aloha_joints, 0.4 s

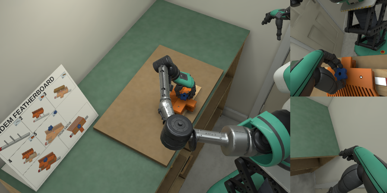R joints 107 71 -66 121 -104 96 -123, 478 -266 1087, -1 0 -100, 98 -18 -1, 96, tips 15 -12 123, 21 106 124, 4 106 125, -13 107 122, -28 104 102. L joints 125 62 -114 95 137 -85 -91, 453 239 955, 2 1 -100, 48 87 1, 24, tips 16 -27 124, 24 -69 126, 6 -63 126, -10 -42 56, -22 -42 51. Torso joints 197. Base. Camera -221 853 2109, 52 -32 -79, -52 -85 0
[2.178, 1.076, -1.993, 1.662, 2.395, -1.490, -1.590, 0.25, 0.016, -0.027, 0.124, 0.024, -0.069, 0.126, 0.006, -0.063, 0.126, -0.010, -0.042, 0.056, -0.022, -0.042, 0.051, 1.876, 1.232, -1.151, 2.115, -1.816, 1.682, -2.151, 1.00, 0.015, -0.012, 0.123, 0.021, 0.106, 0.124, 0.004, 0.106, 0.125, -0.013, 0.107, 0.122, -0.028, 0.104, 0.102, 0.197, 0.000, 0.000, 0.000]

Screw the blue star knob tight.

[2.115, 0.885, -1.953, 1.522, 2.359, -1.792, -2.043, 0.10, 0.014, -0.037, 0.122, 0.023, -0.062, 0.125, 0.006, -0.054, 0.123, -0.011, -0.042, 0.056, -0.022, -0.042, 0.051, 1.877, 1.231, -1.150, 2.117, -1.816, 1.683, -2.148, 1.00, 0.015, -0.012, 0.123, 0.021, 0.106, 0.124, 0.004, 0.106, 0.125, -0.013, 0.107, 0.122, -0.028, 0.104, 0.102, 0.198, 0.000, 0.000, 0.000]
